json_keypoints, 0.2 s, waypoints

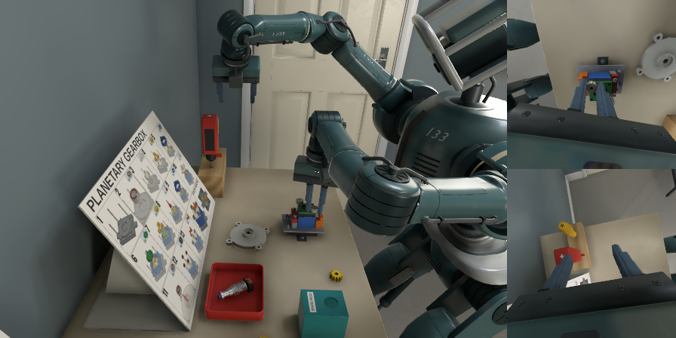R 526 -198 285, -5 -50 -87, -100 8 1, 70. L 348 11 80, 0 0 -100, 94 -35 0, 18. Base. Camera 577 743 576, -9 -88 -47, -100 9 3
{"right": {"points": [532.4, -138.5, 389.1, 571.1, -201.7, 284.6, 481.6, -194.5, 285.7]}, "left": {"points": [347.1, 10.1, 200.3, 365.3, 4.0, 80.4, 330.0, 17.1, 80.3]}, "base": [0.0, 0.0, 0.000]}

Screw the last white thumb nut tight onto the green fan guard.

{"right": {"points": [532.3, -138.4, 389.1, 571.0, -201.6, 284.6, 481.5, -194.4, 285.7]}, "left": {"points": [347.8, 10.8, 200.3, 356.6, 0.5, 80.2, 337.4, 22.1, 80.4]}}
